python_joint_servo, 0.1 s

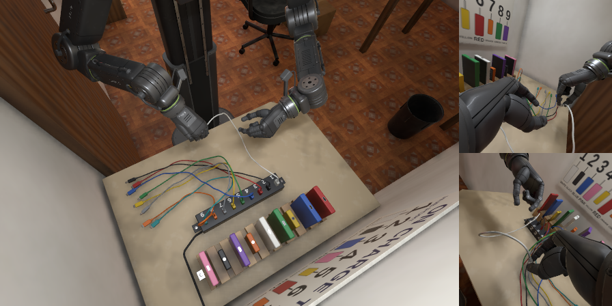R joints -25 32 -2 137 31 -70 10, 333 -205 142, -7 11 -99, 95 30 -3, 0, tips 12 33 104, 13 52 106, 5 38 53, -8 36 47, -18 35 43. L joints 24 12 -41 85 86 -64 -3, 395 -97 174, -64 -58 -51, -64 76 -5, 12, tips 13 -22 105, 12 -56 105, 5 -36 62, -8 -34 56, -18 -33 50. Torso joints 935. Base. Camera 671 -340 759, -35 25 -90, 57 82 1
right.servo_j([-0.431, 0.563, -0.033, 2.387, 0.535, -1.213, 0.179])
right.gripper.move(0.000)
right.move_thumb(0.012, 0.033, 0.104)
right.move_index(0.013, 0.052, 0.106)
right.move_middle(0.005, 0.038, 0.053)
right.move_ring(-0.008, 0.036, 0.047)
right.move_little(-0.018, 0.035, 0.043)
left.servo_j([0.411, 0.206, -0.708, 1.485, 1.498, -1.124, -0.061])
left.gripper.move(0.012)
left.move_thumb(0.013, -0.022, 0.105)
left.move_index(0.012, -0.056, 0.105)
left.move_middle(0.005, -0.036, 0.062)
left.move_ring(-0.008, -0.034, 0.056)
left.move_little(-0.018, -0.033, 0.050)
torso.move(0.935)
base.move(0.000, 0.000, 0.000)

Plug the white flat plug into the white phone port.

right.servo_j([-0.376, 0.595, -0.041, 2.327, 0.796, -1.135, 0.081])
right.move_thumb(0.015, 0.053, 0.094)
right.move_index(0.017, 0.030, 0.097)
right.move_ring(-0.008, 0.035, 0.047)
right.move_little(-0.018, 0.034, 0.043)
left.move_index(0.012, -0.057, 0.105)
left.move_middle(0.005, -0.036, 0.063)
left.move_ring(-0.009, -0.034, 0.055)
